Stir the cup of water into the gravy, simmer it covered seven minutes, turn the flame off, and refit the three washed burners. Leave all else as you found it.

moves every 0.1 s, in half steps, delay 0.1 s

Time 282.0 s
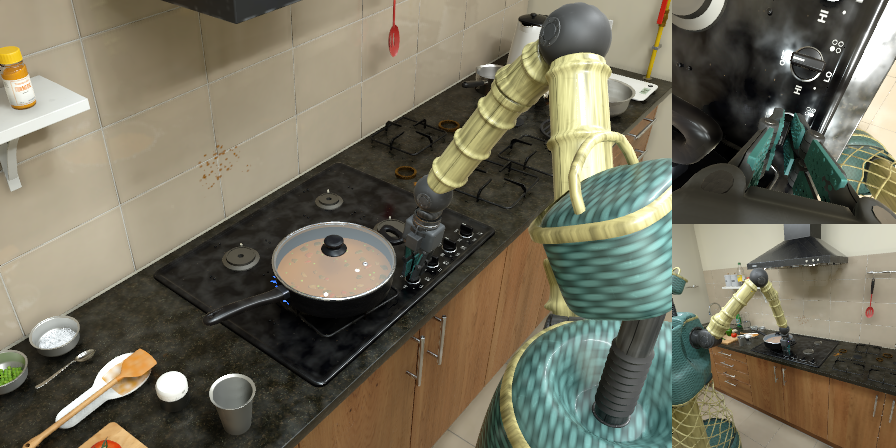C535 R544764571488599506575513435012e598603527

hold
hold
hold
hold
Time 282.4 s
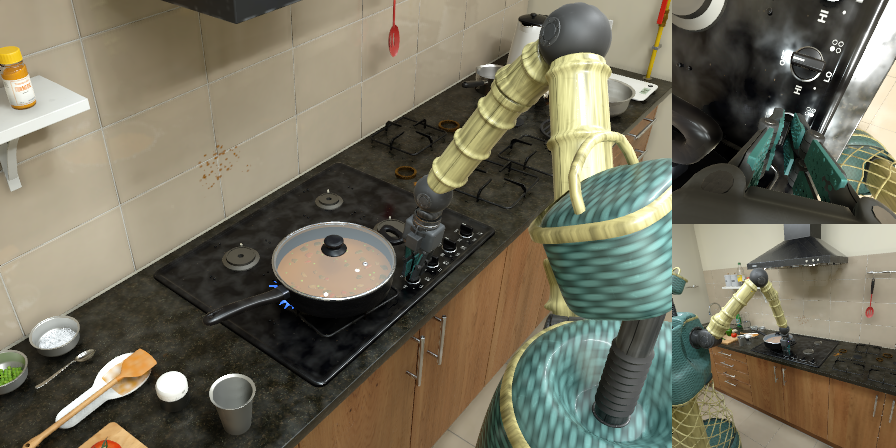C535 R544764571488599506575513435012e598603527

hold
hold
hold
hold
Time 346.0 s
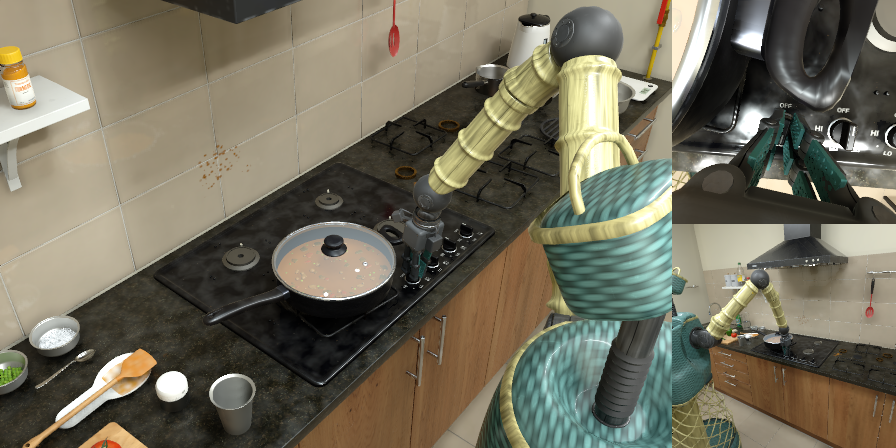C535 R543763571488599507580505560011e603605528

hold
hold
hold
hold
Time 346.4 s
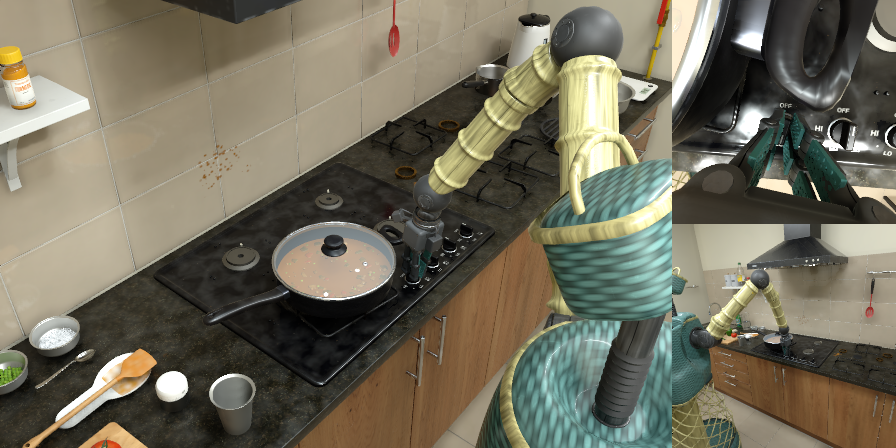C535 R543763571488599507580505560011e603605528

hold
hold
hold
hold
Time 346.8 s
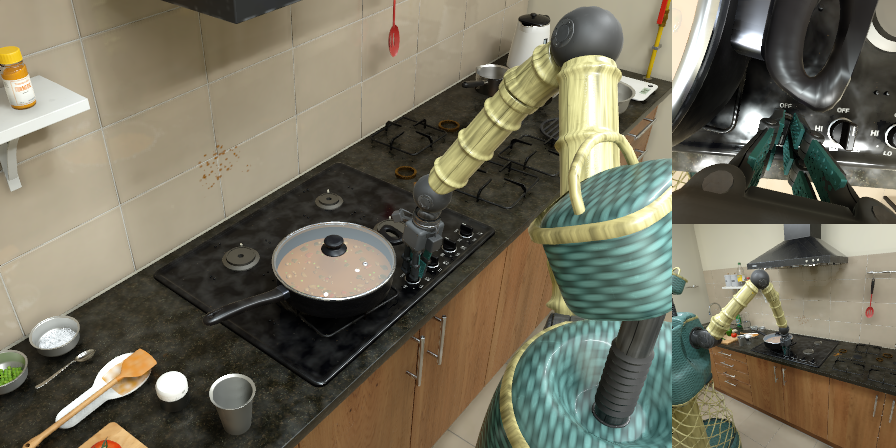C535 R543763571488599507580505560011e603605528

hold
hold
hold
hold
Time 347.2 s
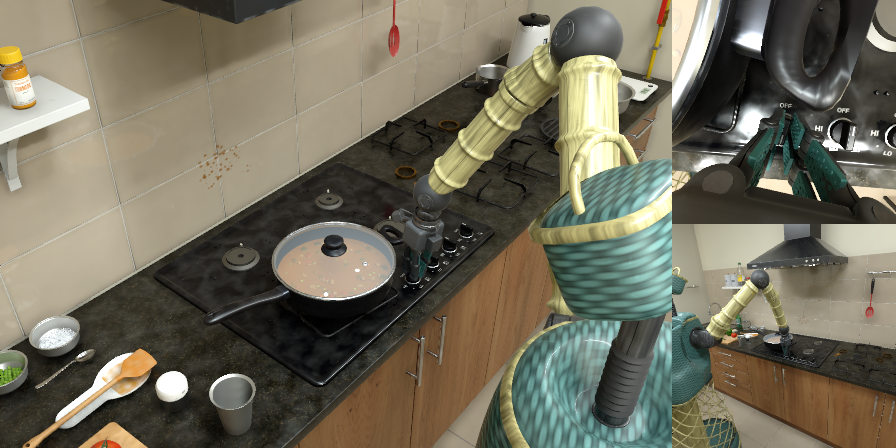C535 R543763571488599507580505560011e603605528

hold
hold
hold
hold
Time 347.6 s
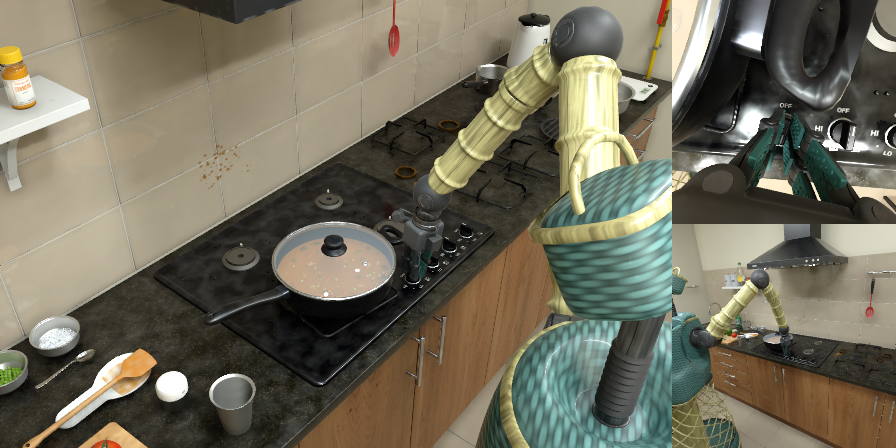C535 R543763571488599507580505560011e603605528

hold
hold
hold
hold
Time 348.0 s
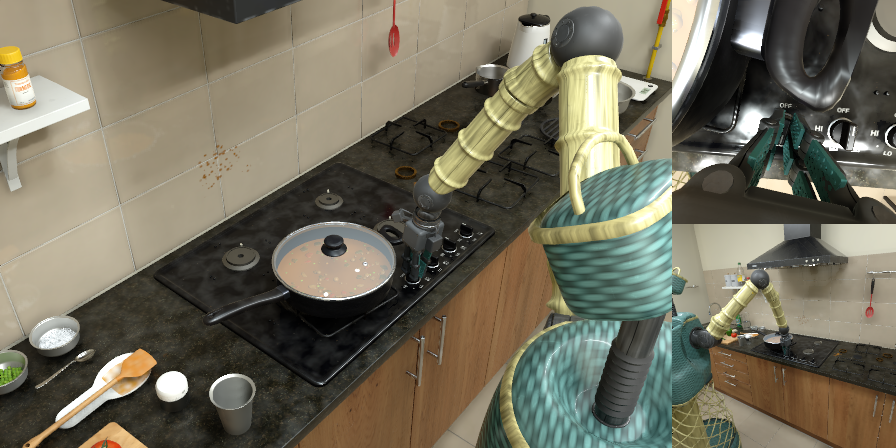C535 R543763571488599507580505560011e603605528

hold
hold
hold
hold
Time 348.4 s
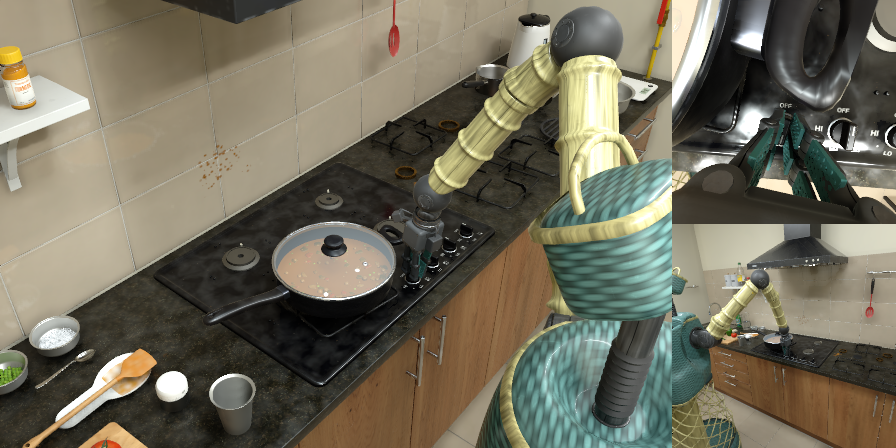C535 R543763571488599507580505560011e603605528

hold
hold
hold
hold
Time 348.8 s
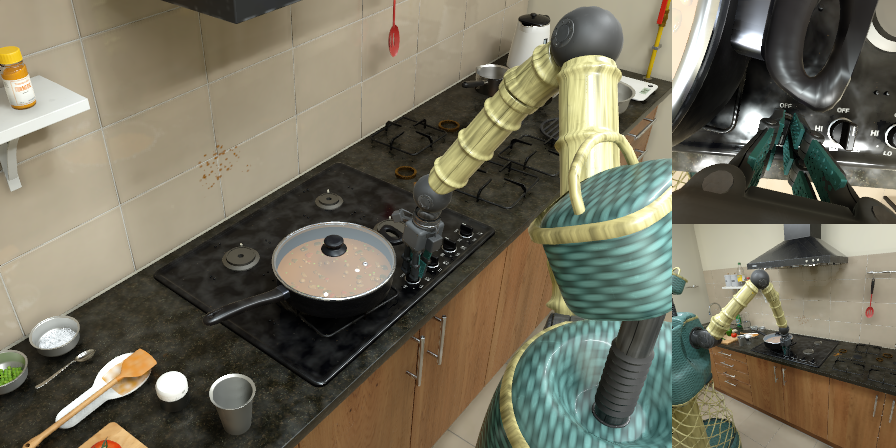C535 R543763571488599507580505560011e603605528

hold
hold
hold
hold
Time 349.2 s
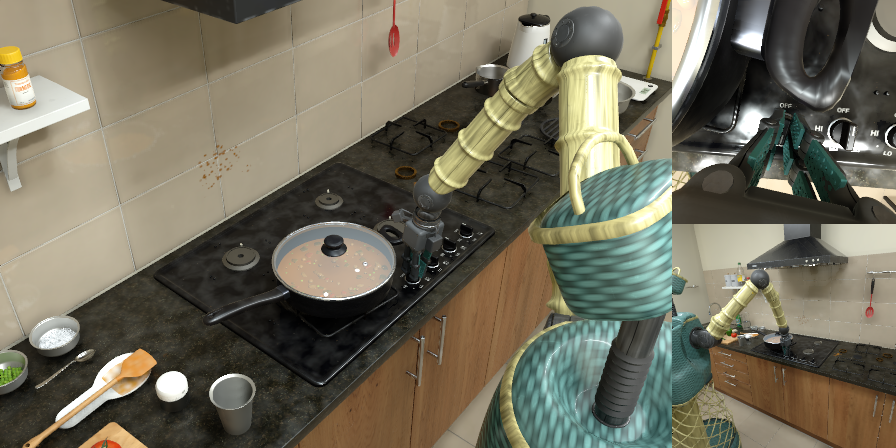C535 R543763571488599507580505560011e603605528

hold
hold
hold
hold
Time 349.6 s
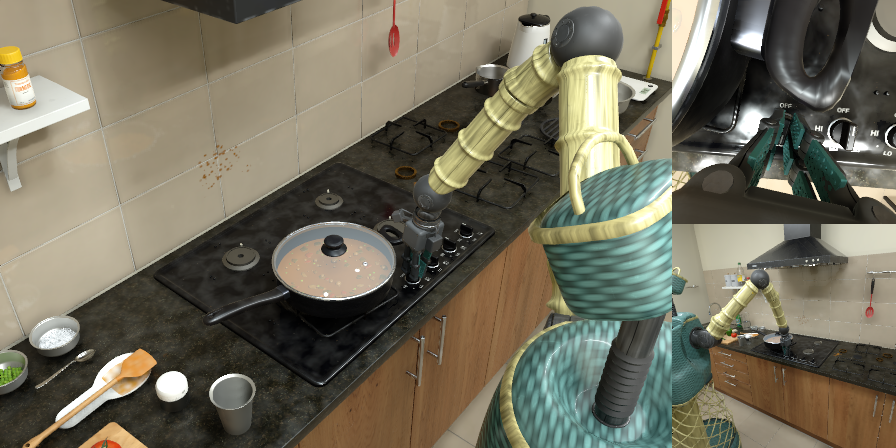C535 R543763571488599507580505560011e603605528

hold
hold
hold
hold
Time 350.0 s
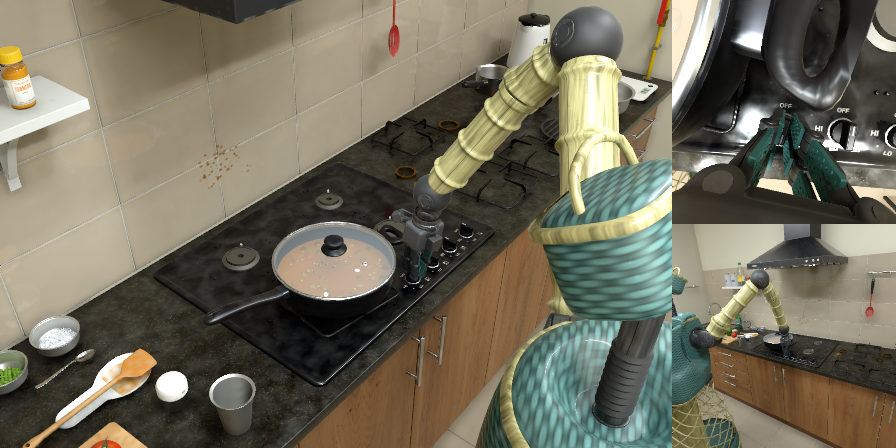C535 R543763571488599507580505560011e603605528

hold
hold
hold
hold
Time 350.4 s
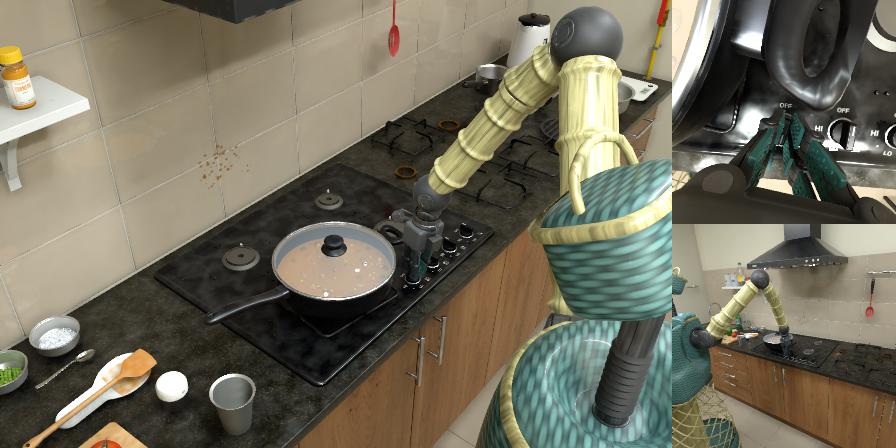C535 R543763571488599507580505560011e603605528

hold
hold
hold
hold
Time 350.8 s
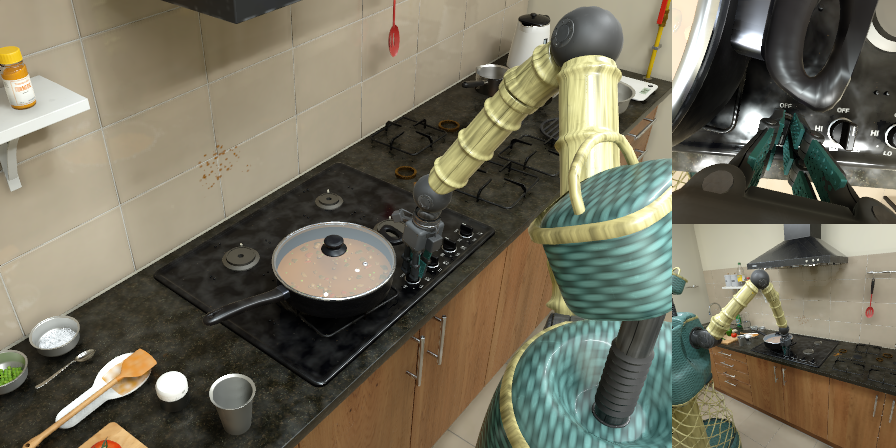C535 R543763571488599507580505560011e603605528

hold
hold
hold
hold
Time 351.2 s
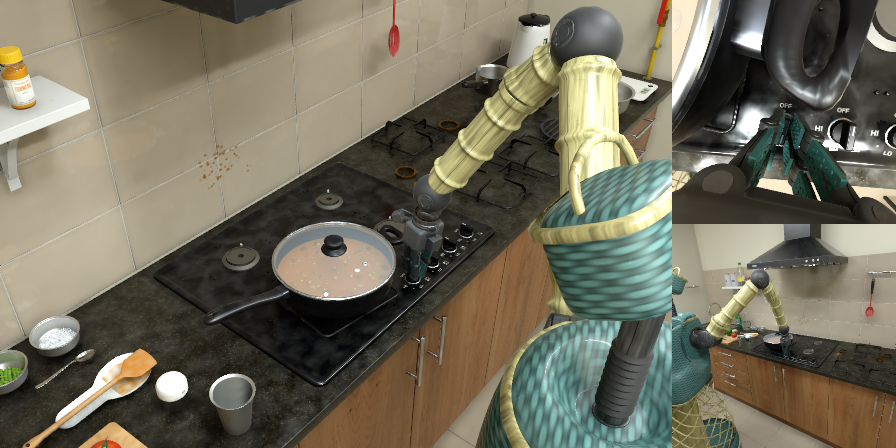C535 R543763571488599507580505560011e603605528

hold
hold
hold
hold
